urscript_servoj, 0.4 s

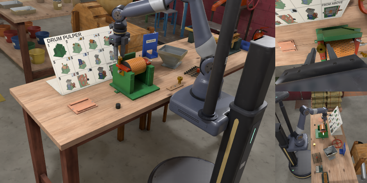R joints -33 31 78 0 71 25, 453 256 188, -1 -1 -100, 14 -99 1, 39. Torso joints 531. Base. Camera -574 1117 775, 61 -60 -51, -68 -74 6
servoj([-0.5768, 0.5482, 1.3673, -0.0020, 1.2337, 0.4335])
rq_move(165)
set_torso([0.531])
set_base([0.000, 0.000, 0.0000])

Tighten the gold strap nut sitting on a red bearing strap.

servoj([-0.5773, 0.5475, 1.3704, 0.0001, 1.2298, -0.4365])
set_base([0.000, 0.000, 0.0002])
